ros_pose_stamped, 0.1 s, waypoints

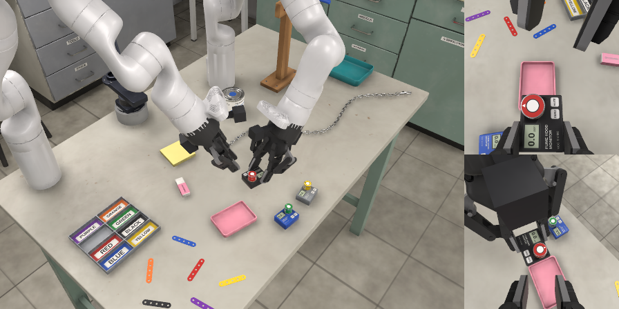R 505 -37 204, 28 42 -87, 84 -54 1, 27. L 530 42 134, -8 -49 -87, -99 15 0, 39. Camera 1003 -485 886, -52 48 -71, 68 74 0
right_pose: {position: {x: 0.5047, y: -0.0369, z: 0.2042}, orientation: {x: -0.847, y: -0.465, z: -0.229, w: 0.121}}
right_gripper: {position: 0.0267}
left_pose: {position: {x: 0.5300, y: 0.0422, z: 0.1341}, orientation: {x: 0.628, y: -0.733, z: 0.169, w: 0.197}}
left_gripper: {position: 0.0389}

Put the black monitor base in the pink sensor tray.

right_pose: {position: {x: 0.4906, y: -0.0685, z: 0.2152}, orientation: {x: -0.847, y: -0.465, z: -0.227, w: 0.122}}
left_pose: {position: {x: 0.5295, y: 0.0211, z: 0.1201}, orientation: {x: 0.628, y: -0.734, z: 0.168, w: 0.197}}
left_gripper: {position: 0.0294}
